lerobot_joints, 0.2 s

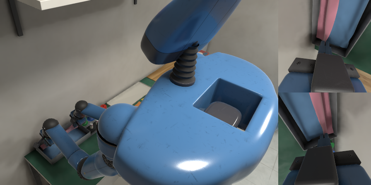R joints -19 32 65 -9 -74 -70, 682 -37 85, 40 -1 -92, 92 0 40, 2. L joints -6 27 73 -2 -76 -84, 682 162 86, 40 0 -92, -92 1 -40, 3. Torso joints 676. Base. Camera -189 536 1113, 46 -66 -60, -79 -61 7
{"right_j1.pos": -19.4, "right_j2.pos": 31.9, "right_j3.pos": 64.5, "right_j4.pos": -8.6, "right_j5.pos": -74.2, "right_j6.pos": -69.9, "right_grip.pos": 2, "left_j1.pos": -5.9, "left_j2.pos": 26.7, "left_j3.pos": 73.1, "left_j4.pos": -2.5, "left_j5.pos": -76.3, "left_j6.pos": -84.3, "left_grip.pos": 3, "t1.pos": 676.0, "forward.pos": 0.0, "left.pos": 0.0, "turn_left.pos": 0.0}

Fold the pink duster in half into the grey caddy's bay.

{"right_j1.pos": -19.5, "right_j2.pos": 31.3, "right_j3.pos": 64.4, "right_j4.pos": -7.7, "right_j5.pos": -75.8, "right_j6.pos": -69.9, "right_grip.pos": 0, "left_j1.pos": -5.9, "left_j2.pos": 26.2, "left_j3.pos": 72.8, "left_j4.pos": -2.2, "left_j5.pos": -78.0, "left_j6.pos": -84.3, "left_grip.pos": 0, "t1.pos": 676.0, "forward.pos": 0.0, "left.pos": -0.1, "turn_left.pos": 0.0}
